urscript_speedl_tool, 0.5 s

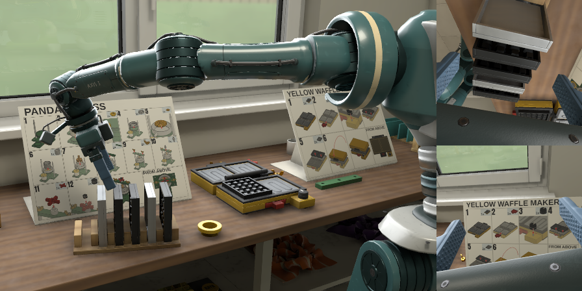R 581 170 1501, -64 7 77, 76 -13 64, 110. L -231 400 1093, 36 93 9, -22 -1 98, 110. Base. Camera 563, 1 29 96, 100 -3 0

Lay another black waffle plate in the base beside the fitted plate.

speedl(in_tool([0.000, 0.000, 0.000, 0.00, 0.00, 0.00]), a=5) # right
rq_move(0) # right
speedl(in_tool([0.010, -0.003, 0.021, 0.01, -0.03, -0.01]), a=5) # left
rq_move(14) # left
set_base([0.000, 0.000, 0.000])
